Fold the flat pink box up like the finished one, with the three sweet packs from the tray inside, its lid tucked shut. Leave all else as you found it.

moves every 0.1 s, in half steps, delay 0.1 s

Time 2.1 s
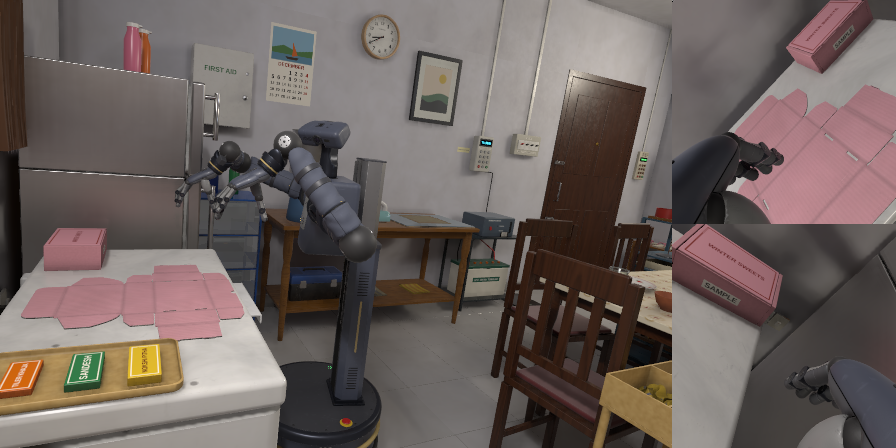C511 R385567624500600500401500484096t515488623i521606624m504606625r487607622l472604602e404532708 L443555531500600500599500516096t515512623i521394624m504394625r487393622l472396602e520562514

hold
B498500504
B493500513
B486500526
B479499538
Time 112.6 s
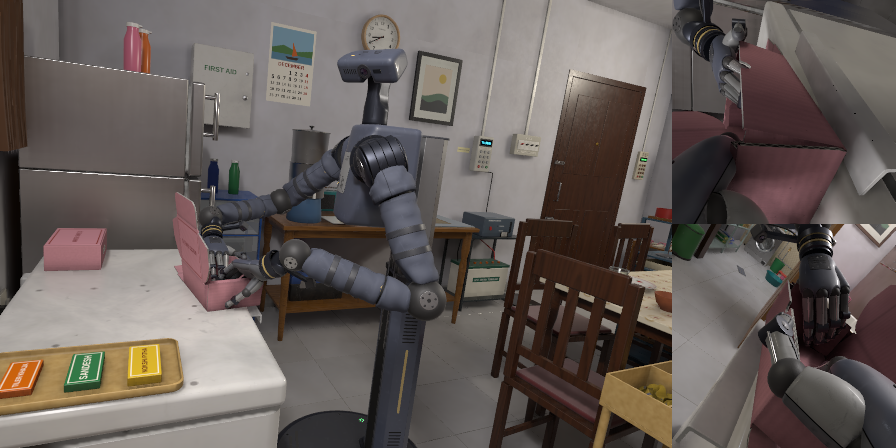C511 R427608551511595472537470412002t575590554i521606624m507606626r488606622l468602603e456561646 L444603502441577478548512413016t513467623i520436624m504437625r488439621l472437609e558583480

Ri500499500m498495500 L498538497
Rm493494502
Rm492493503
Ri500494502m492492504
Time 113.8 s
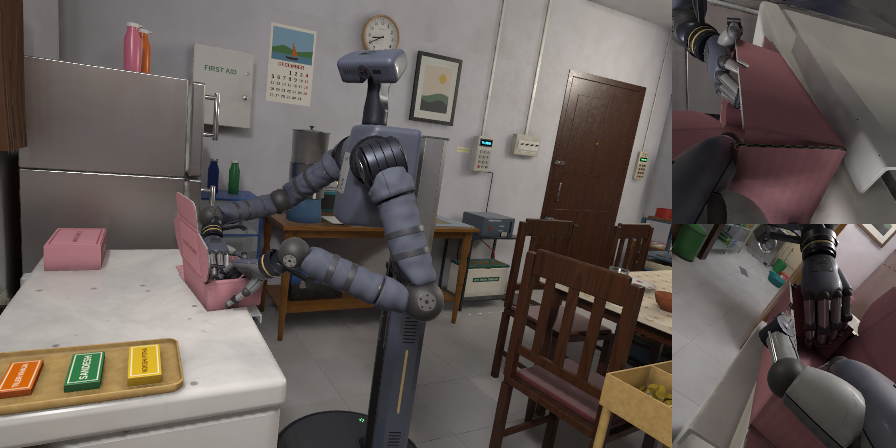C511 R427607551511596474538472412000t575590554i522602626m504604626r488606622l468602603e455560647 L444603502441578477547510413016t513467623i520435624m504437625r488439621l472438609e557584481

R494400509516502507500i499503499m498502499
R488408515517510501500i499497501m496502500e470440516
R479424520516520495500m496501501
R473448524513528487500i500497501
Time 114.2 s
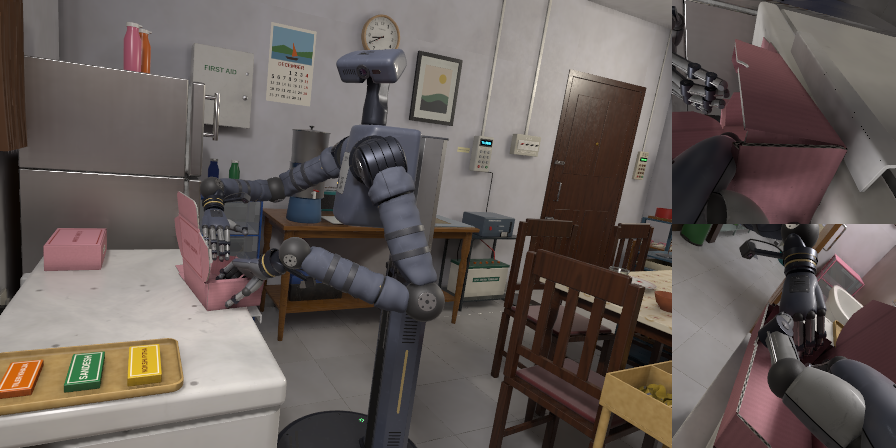C511 R425587554508599485536484408003t575590554i521609623m506606625r488606622l468602603e449549650 L444603502441577476547509412016t514467623i521435625m504437625r488439621l472438609e558583481

R469472526510530482500
R469486526507532481500
R469492526507532481500
R471494525504530481500
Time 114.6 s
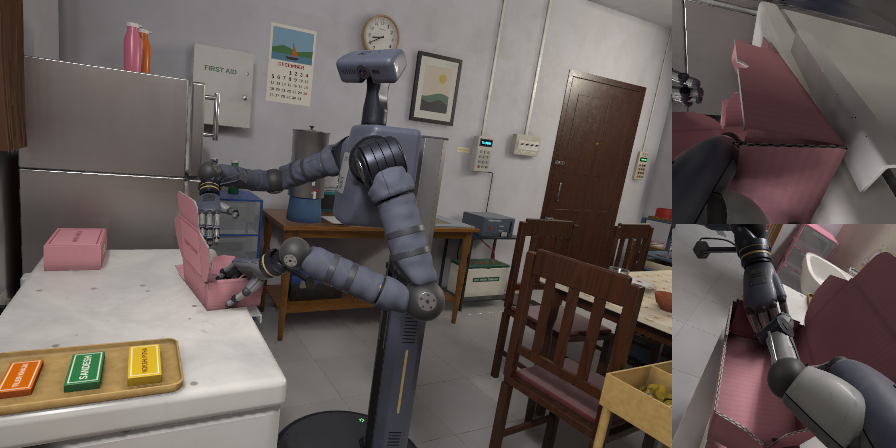C511 R420579560516598491513489401001t575590554i521606624m504606626r488606622l468602603e448543654 L444603502440577476547509412016t514467623i521435624m504437625r488439621l472438609e558583481

R473494524503532479500
R475498520502532480500
R476500518499530479500
R479504516498530478500
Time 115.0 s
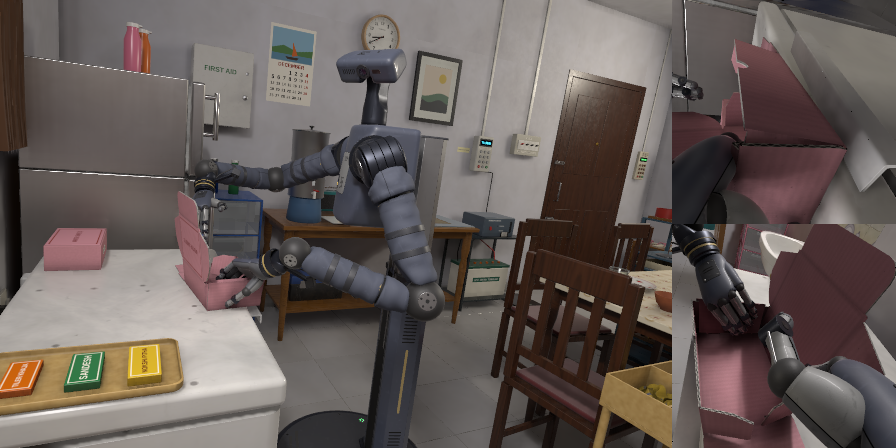C511 R414577565529595488487491401002t575590554i521606624m504606626r488606622l468602603e449542657 L444603502440577476547509412016t514467623i521435624m504437625r488439621l472438609e558583481

R483506511495530477500
R485508510493528478500
R486510509491528478500
R489512505491528478500
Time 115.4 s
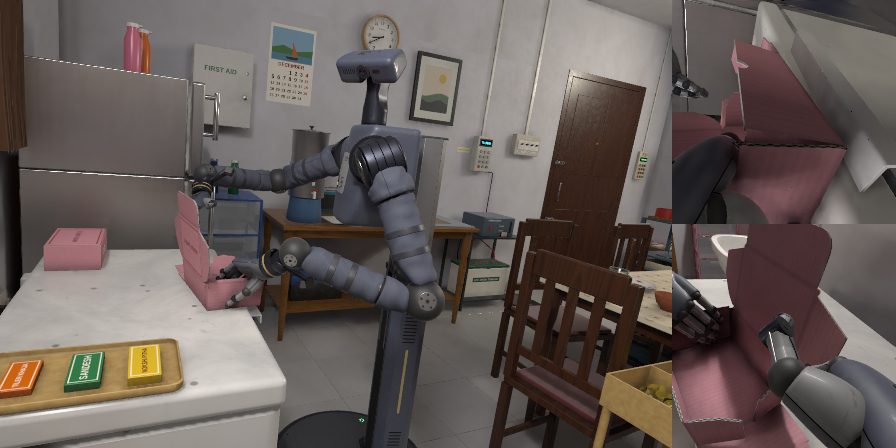C511 R411578568541588477464493407001t575590554i521606624m504606626r488606622l468602603e451543659 L444603502440577476547509412016t514467623i521435624m504437625r488439621l472438609e558583481

R492514503489528479500e516510514
R493514500486526478500
R496516500486526478500
R496516498484526479500
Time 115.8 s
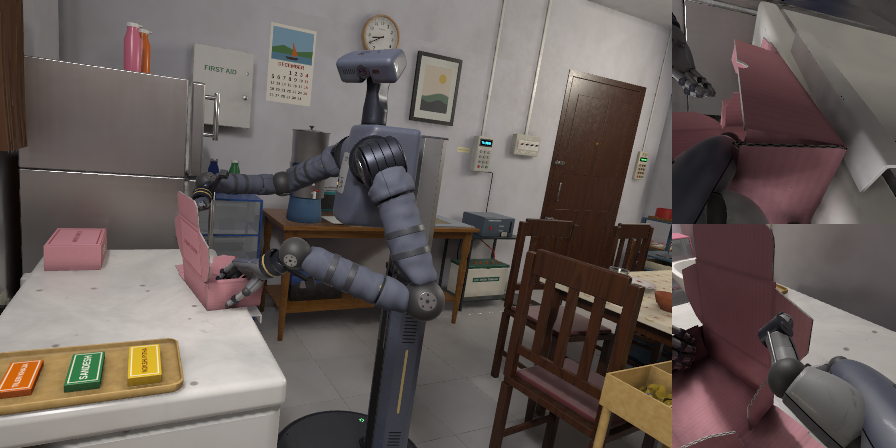C511 R409580568549577460443493418002t575590554i521606624m504606626r488606622l468602603e455546662 L444603502440577476547509412016t514467623i521435624m504437625r488439621l472438609e558583481

R496518498484526479500
R496518498484528479500
R497518499484528479500
R499518498485526476500
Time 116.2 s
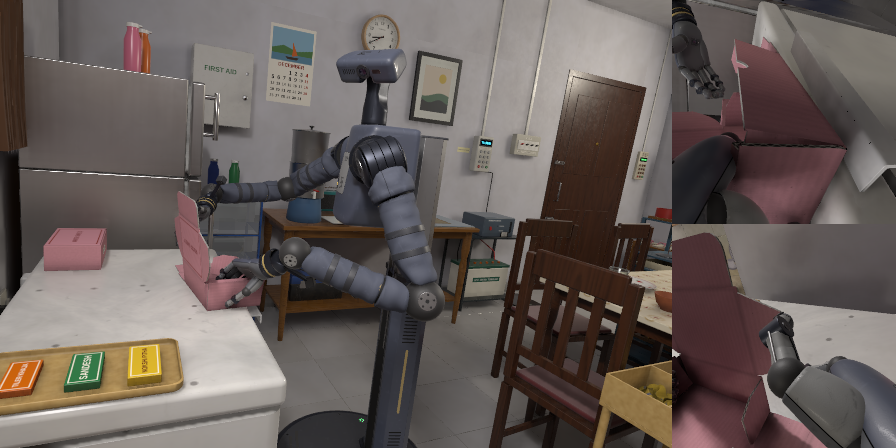C511 R408583567550563441427495432001t575590554i521606624m504606626r488606622l468602603e461551665 L444603502440577476547509412016t514467623i521435624m504437625r488439621l472438609e558583481

R498518497485526476500
R498512497489518486500
R499506498
hold
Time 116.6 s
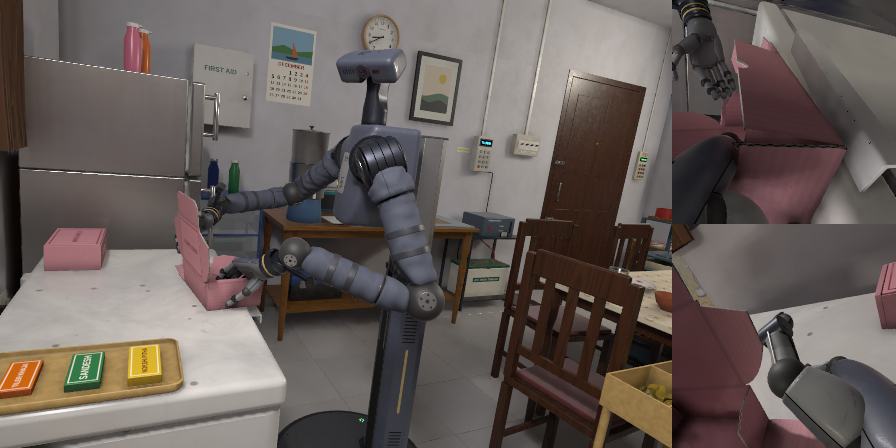C511 R408586566547548426415501447001t575590554i521606624m504606626r488606622l468602603e466555666 L444603502440577476547509412016t514467623i521435624m504437625r488439621l472438609e558583481

hold
Lt504468484
Rt506496502i500502499m500501499
Rt521473519i500510496m500506497r500503498l500502499
Rt518442540i500514492m500515491r500509495l500507496
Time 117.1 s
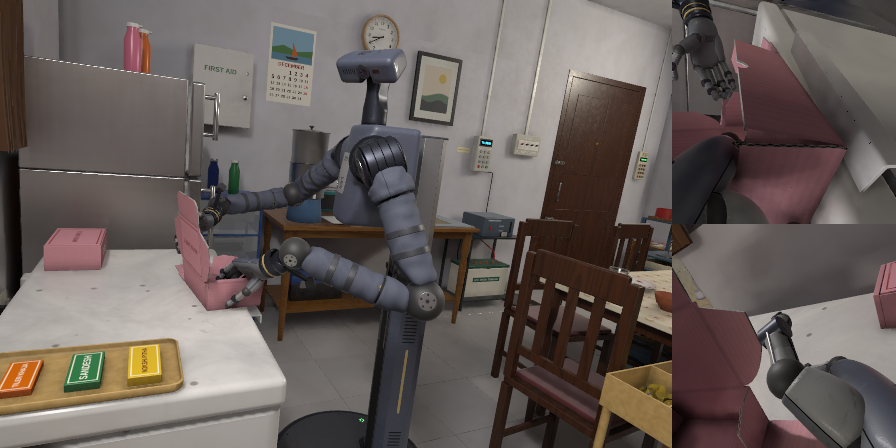C511 R408586566547548426415500447005t579587555i521607623m504607625r488606622l468602603e466555666 L444603502440577476547509412016t514467623i521435624m504437625r488439621l472438609e558583481

Rt489416552i500519486m500516489r500518488l501513490
Rt443410540i500514487m500516487r500520486l502516487
Rt422430513i500510490m500511491r500513489l501516485
Rt445460496r500507493
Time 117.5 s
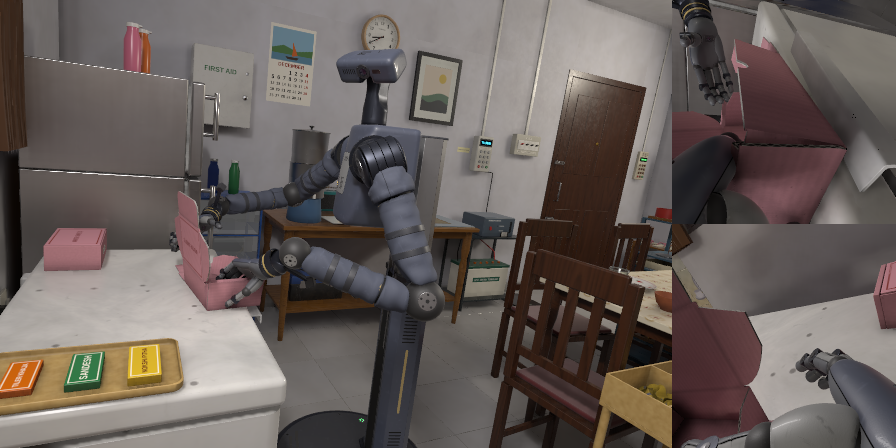C511 R408586566547548426415500447096t559490615i521627610m504626612r488626609l469616593e466555666 L444603502440577476547509412016t514467623i521435624m504437625r488439621l472438609e558583481

Rt473484492m500503498r500503497
Rt493492494l501503497
Rt495499496
R500502500t497500498
